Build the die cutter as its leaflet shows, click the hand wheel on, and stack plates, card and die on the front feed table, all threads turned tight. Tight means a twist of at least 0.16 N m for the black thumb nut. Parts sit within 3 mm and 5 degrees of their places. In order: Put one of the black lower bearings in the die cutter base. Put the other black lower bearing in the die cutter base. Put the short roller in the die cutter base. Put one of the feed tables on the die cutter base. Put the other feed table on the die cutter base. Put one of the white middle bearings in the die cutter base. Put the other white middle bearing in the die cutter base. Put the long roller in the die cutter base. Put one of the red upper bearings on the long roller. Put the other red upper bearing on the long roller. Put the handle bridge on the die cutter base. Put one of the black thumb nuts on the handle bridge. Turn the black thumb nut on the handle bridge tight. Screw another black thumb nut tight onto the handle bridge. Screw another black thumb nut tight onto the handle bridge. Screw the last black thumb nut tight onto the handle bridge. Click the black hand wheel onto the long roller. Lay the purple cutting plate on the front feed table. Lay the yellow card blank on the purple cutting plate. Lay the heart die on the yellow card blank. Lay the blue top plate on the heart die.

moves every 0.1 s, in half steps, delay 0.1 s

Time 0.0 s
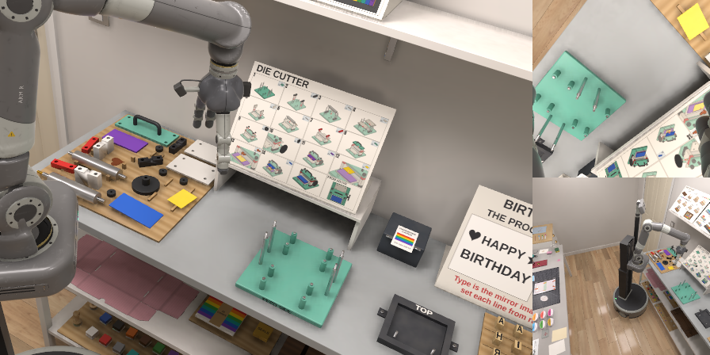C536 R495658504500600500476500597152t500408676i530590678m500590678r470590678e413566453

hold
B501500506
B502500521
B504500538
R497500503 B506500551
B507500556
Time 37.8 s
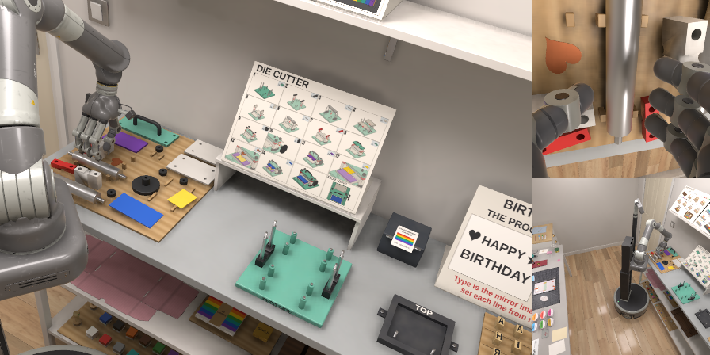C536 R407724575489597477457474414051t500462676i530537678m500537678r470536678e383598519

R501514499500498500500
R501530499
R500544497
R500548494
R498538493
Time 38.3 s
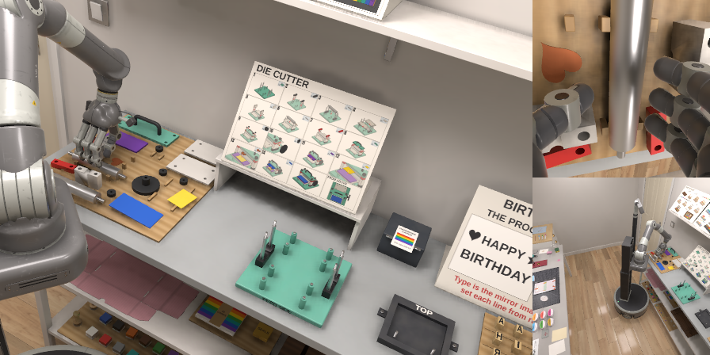C536 R407733574489596476458474413051t500462676i530537678m500537678r470536678e382602522

R497526494t500504500i500496500m500496500r500496500
R497514494t500511500i500488500m500488500r500488500
R497514494t500510501i500493500r500500501
Rt500511501i500502500m500502500r500502500
Rt500499500i500499499m500499499r500498499
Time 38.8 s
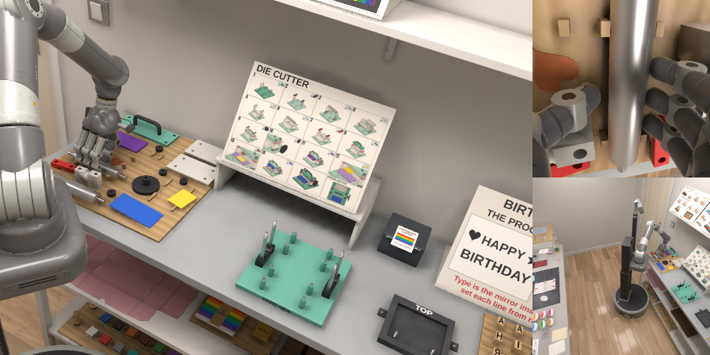C536 R407735574489597478458475413039t500472676i530535679m500534679r470535679e382603523

R500512497t500505497i500493498m500494498r500492498
Rt500514494i500486497m500486497r500486497
Rt500521492i500483496m500483496r500483496
hold
R503502503t500519493i500484496m500484496r500484496
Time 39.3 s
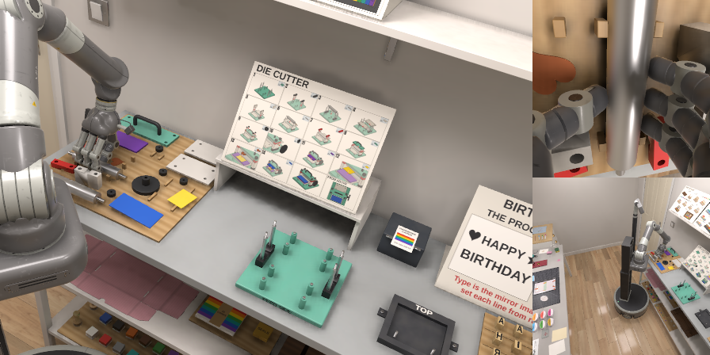C536 R406736573489597477458474413030t500477673i530530677m500530677r470530677e382604523

R503488503
R504470501
R513444498t500520492
R522424494i500487497m500487497r500487497
R539416479
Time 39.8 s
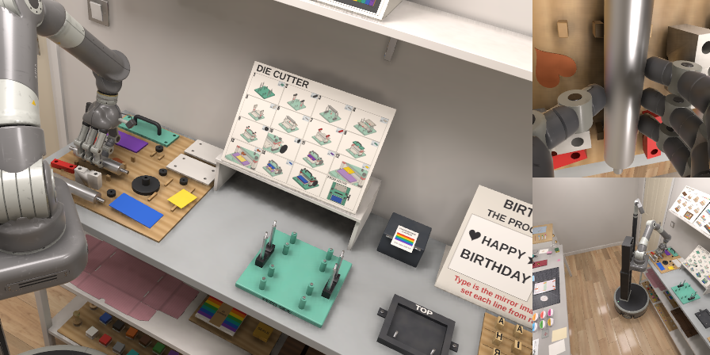C536 R409726572489597477458474413029t500475674i530527677m500527677r470527677e383598518

R557418466
R568420460
R571422460
R569424458
R572428455
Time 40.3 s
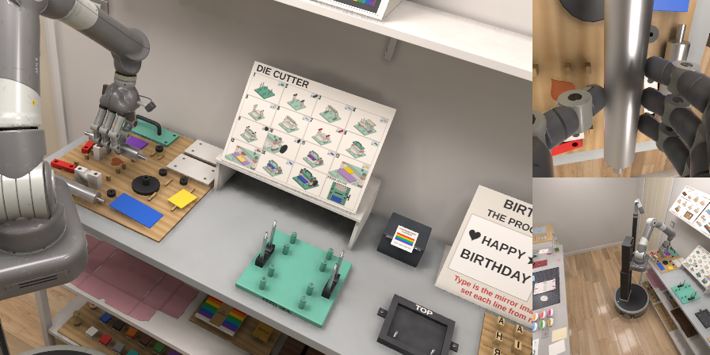C536 R426705562489597477458475413029t500475674i530527678m500527678r470527678e392585506

R579436454
R583446452
R588460448
R592470446
R593480445
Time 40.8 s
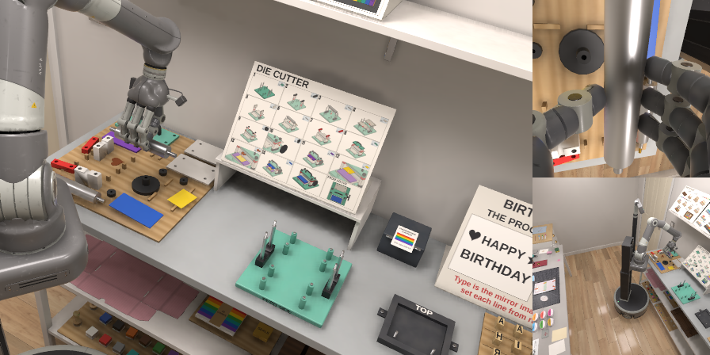C536 R450692548489597477458474413029t500475674i530527678m500527678r470527678e401578497

R593490445
R593494445
R595496446
R595496446
R593496445
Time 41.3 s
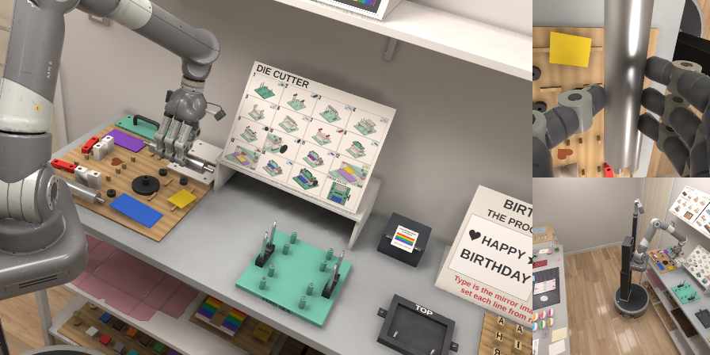C536 R478692530488597477458474413029t500475674i530527678m500527678r470527678e412579498

R593496445t500522490
R593496445
R593496445
R593496445501502499500
R593496445
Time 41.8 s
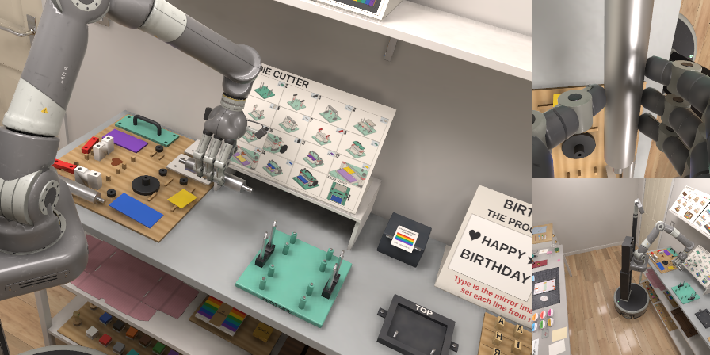C536 R502692516488597477457474413029t500475674i530527678m500527678r470527678e426583501

R593496445
R593496445
R593496445
R593496445
R593496445
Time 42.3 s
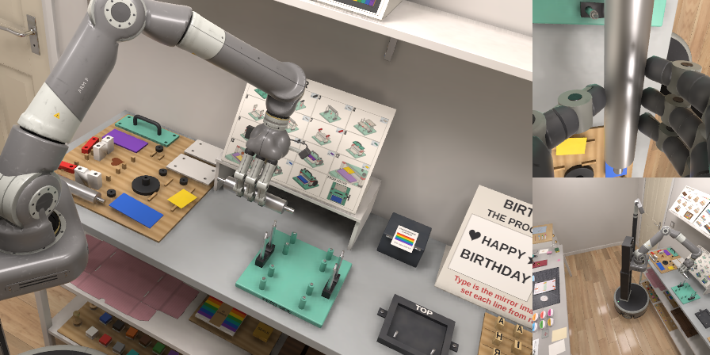C536 R531691499488597477457474413029t500475674i530527678m500528678r470528678e444592501

R592500446
R590508448
R585528451
R574550457
R554574469
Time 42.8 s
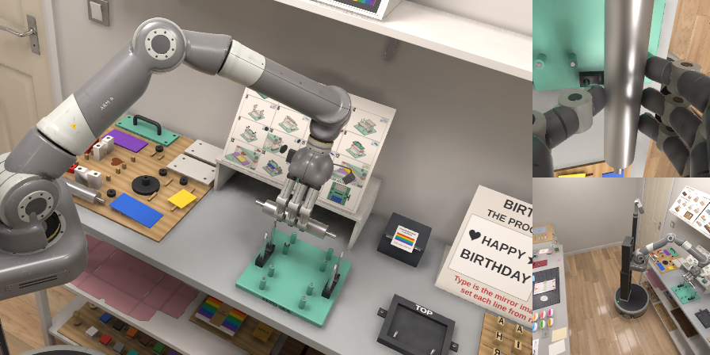C536 R552699486488597477457474413029t500475674i530527678m500528678r470528678e465606497

R535592481500500497500
R515598492
R503592500
R497570503
R497542503
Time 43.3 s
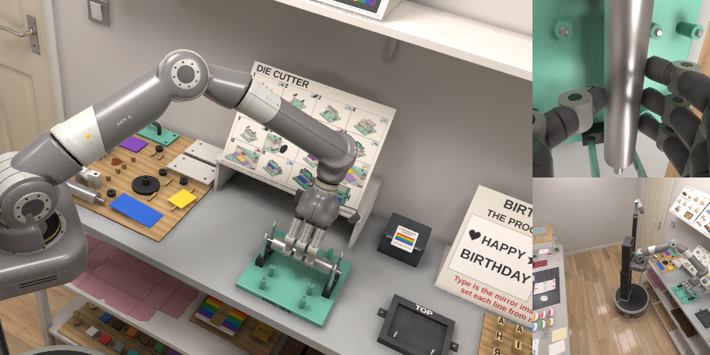C536 R557724483488597477457474414029t500475674i530528678m500528678r470528678e474619499

R497516503
hold
hold
hold
hold
hold
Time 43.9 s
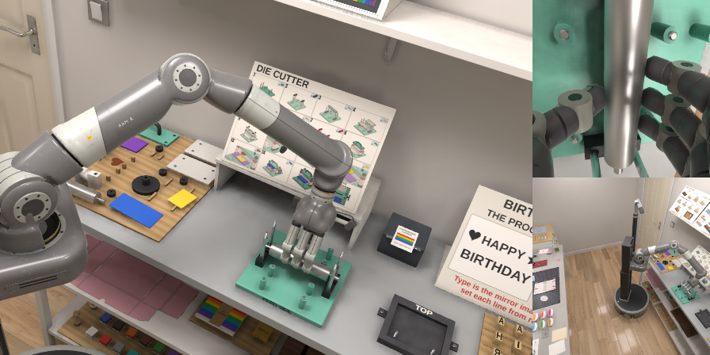C536 R557726483489597477457475413029t500475674i530528678m500528678r470528678e474619499

R500498500500502500500
R500500500500502503500
R499502501
R499504501
R499506501
R500508500
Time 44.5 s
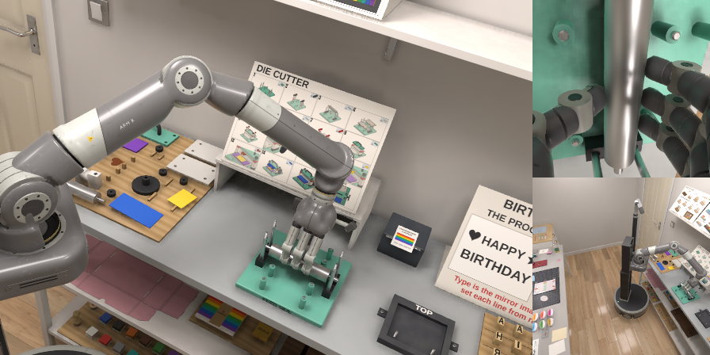C536 R557728483487597477456474414029t500475674i530528678m500528678r470528678e475621499

R500508500
R500506500
R499506501
R500506500
R500506500
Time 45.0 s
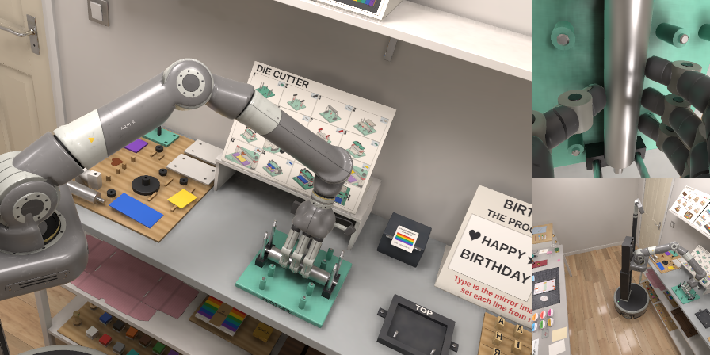C536 R557731483487597477456474414029t500475674i530528678m500528678r470528678e476623500

R500502500
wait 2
R499498501
R497502500t500517493i500490497m500491497r500490497
Rt500506498i500497499m500497499r500497499
Rt500499500i500501500m500501500r500501500
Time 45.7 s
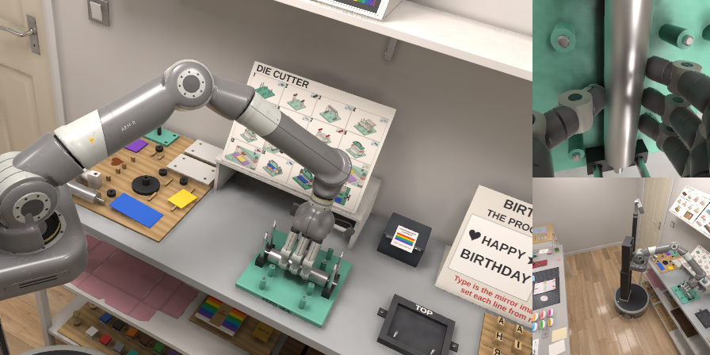C536 R557732483488597477456474414031t500474674i530529678m500529678r470529678e476623500

Rt500498500i500502500m500502500r500502500
Rt500497500i500503500m500503500r500503500
Rt500496500i500504500m500504500r500504500
hold
Rt500497500
R500496500t500496501
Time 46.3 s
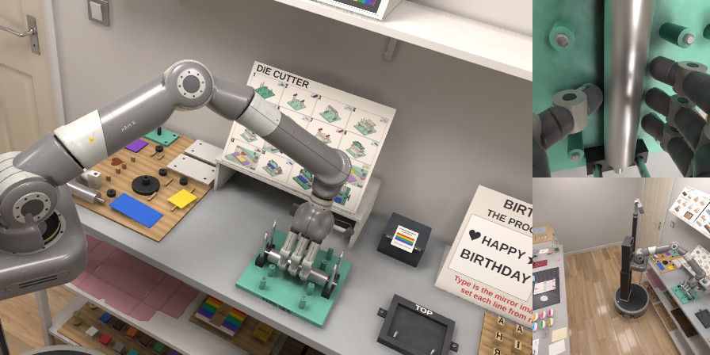C536 R556732483487597477456474414040t500470674i530533678m500533678r470533678e476623500

R500482500t500496501
R500464500t500493501i500504500m500504500r500504500
R500440500501494499500t500485501i500512500m500512500r500512500
R496422502503488500500t500478501i500520500m500520500r500520500
R481412515504480498500t500473501i500525500m500525500r500525500
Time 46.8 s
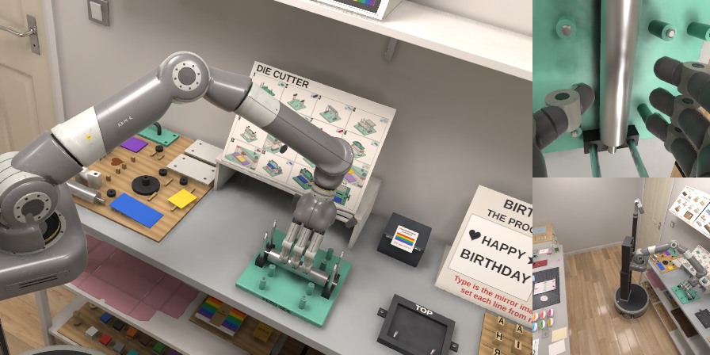C536 R556720484489597478460475412063t500456676i530543678m500543678r470543678e472615498

R463414531504472498500t500471500i500527500m500527500r500527500
R437438553506466500500t500472500i500527500m500527500r500524500
R420470568507462498500t500470499i500522500m500522500r500528499
R412490573506464500500t500475499i500517500m500516500r500523499
R409496576504468501500t500485499
